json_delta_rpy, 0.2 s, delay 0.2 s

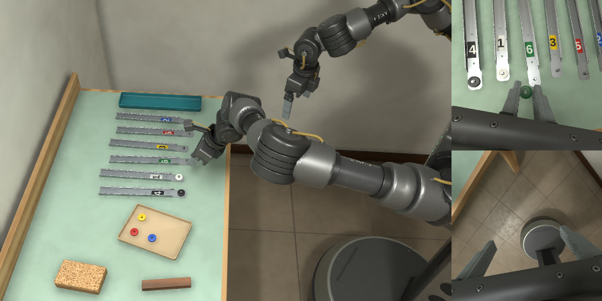R 521 82 173, 0 0 -100, 0 -100 0, 110. L 691 359 50, 47 15 -87, 30 -95 0, 21. Camera 159 1002 1050, 36 -55 -75, -80 -59 5

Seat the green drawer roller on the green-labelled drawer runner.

{"left": {"position": {"x": 1.6, "y": -1.3, "z": -6.3}, "rotation": {"roll": 0.1, "pitch": 0.2, "yaw": -1.4}, "grip": 0.12}}
